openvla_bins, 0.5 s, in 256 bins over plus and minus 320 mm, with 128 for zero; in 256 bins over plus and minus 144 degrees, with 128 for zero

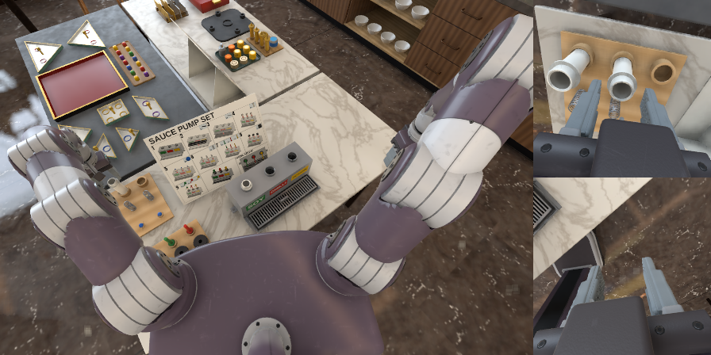R 394 -52 734, 0 47 88, 99 -14 8, 48. L -571 7 886, 0 48 88, 81 -51 28, 50. Base. Camera 1695, 0 -46 -89

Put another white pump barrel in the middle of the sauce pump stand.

128 128 128 128 128 128 132 128 130 132 128 128 128 136 128 128 128
